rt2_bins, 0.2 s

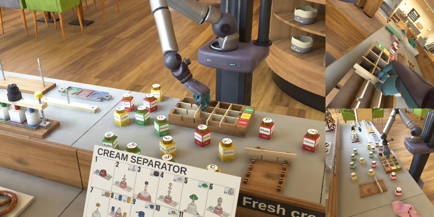R 380 41 62, 2 6 -100, -13 99 5, 0, tips 15 38 125, 24 53 125, 6 53 126, -10 43 56, -22 42 51. Base. Camera 1737 701 881, -74 -47 -48, -51 86 -5

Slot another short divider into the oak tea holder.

0 128 128 126 128 128 128 255 128 128 128 128 128 128 128 128 128 128 128 128 128 128 128 128 128 128
